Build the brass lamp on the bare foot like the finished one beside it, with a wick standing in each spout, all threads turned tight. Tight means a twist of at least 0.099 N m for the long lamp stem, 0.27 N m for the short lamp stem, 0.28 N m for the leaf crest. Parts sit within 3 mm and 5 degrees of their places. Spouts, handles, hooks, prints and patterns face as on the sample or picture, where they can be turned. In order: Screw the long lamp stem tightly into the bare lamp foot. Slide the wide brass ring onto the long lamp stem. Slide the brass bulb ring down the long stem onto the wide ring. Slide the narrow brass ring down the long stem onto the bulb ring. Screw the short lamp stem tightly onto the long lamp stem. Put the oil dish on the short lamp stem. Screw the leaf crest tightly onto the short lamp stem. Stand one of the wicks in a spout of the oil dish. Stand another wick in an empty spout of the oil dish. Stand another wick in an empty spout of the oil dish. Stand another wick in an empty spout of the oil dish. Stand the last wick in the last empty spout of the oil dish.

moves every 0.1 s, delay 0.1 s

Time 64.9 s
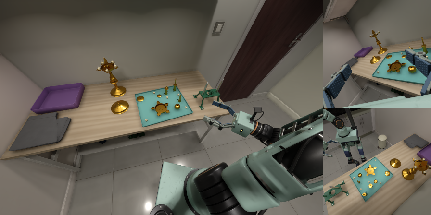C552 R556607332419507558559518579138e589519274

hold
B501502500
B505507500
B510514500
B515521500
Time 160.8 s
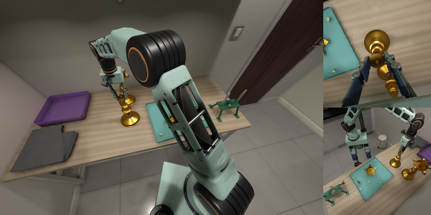C552 R434618362499600499400499499038e493528300

R501501498500555498500
R501501499500555498500
R501501499500554498500
R501501499500554498500
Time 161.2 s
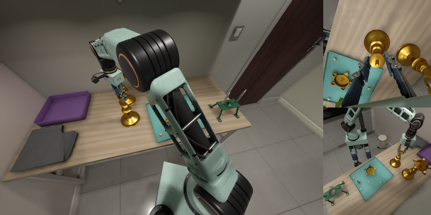C552 R434618362499600500431499572038e490527296

R501501499500556499500
R501501499499554499500
R501501499499546499500
R501501499499535499500
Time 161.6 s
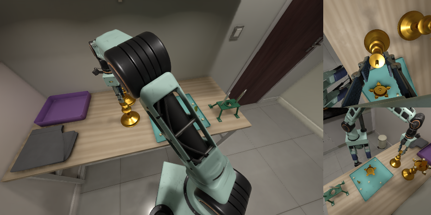C552 R434618362499600500501500600038e486528293

R501500499499522499500
R501500499499511500510
R501500499499505500509
hold
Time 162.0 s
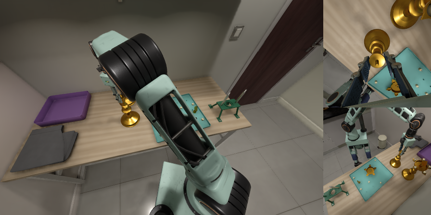C552 R435618362500600499524501597047e485528293

hold
R500500501500497500500
R500500501500486500500
R500500500500472500500
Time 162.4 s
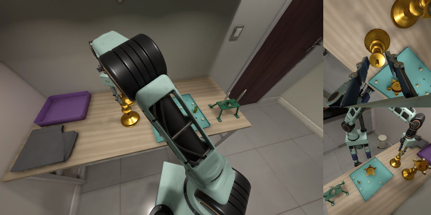C552 R435618362500600499515501599047e485529293

R500500500500459500500
R500500500500449500500
R500500500500446500500
R500500500499445500500
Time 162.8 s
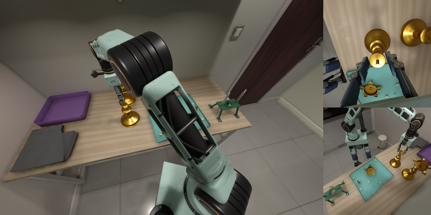C552 R435618362500600500448500586047e488528295

R500500500499445500500
R500500500499445500500
R500500500500445501500
R500500500500444501500
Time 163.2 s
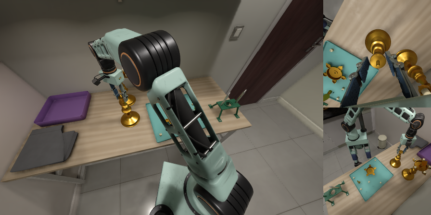C552 R435618362500600500402500520047e492527299

R500500500499445500500
R499500500499445500500
R499500501500444500500
R500500500500445500500
